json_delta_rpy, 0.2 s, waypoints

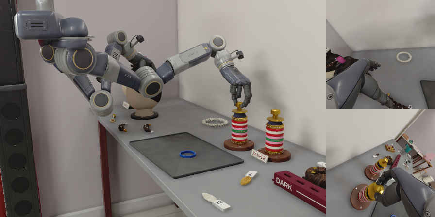R 662 -274 929, 1 0 -100, 16 -99 1, 21, tips 15 27 124, 24 62 125, 6 64 125, -10 41 58, -21 40 52. L 474 140 982, 16 -30 -94, -88 -48 0, 96, tips 15 12 123, 21 -106 124, 4 -106 125, -13 -107 122, -28 -104 102. Base. Camera -119 -1322 1209, 40 89 -22, 91 -41 -3

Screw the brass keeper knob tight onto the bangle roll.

{"right": {"position": {"x": -1.2, "y": 0.7, "z": -0.1}, "rotation": {"roll": 0.2, "pitch": 0.2, "yaw": -9.4}, "grip": 0.07, "thumb": {"thumb_x": 0.5, "thumb_y": 8.0, "thumb_z": -2.0}, "index": {"index_x": -1.5, "index_y": -4.0, "index_z": -1.5}, "middle": {"middle_x": 0.0, "middle_y": -5.5, "middle_z": -2.0}, "ring": {"ring_x": -0.1, "ring_y": 0.2, "ring_z": -0.9}, "little": {"little_x": 0.3, "little_y": 0.4, "little_z": -0.4}}, "left": {"position": {"x": -0.5, "y": 0.2, "z": 0.2}}, "base": {"forward": 0.0, "left": 0.1, "turn_left": 0.0}}
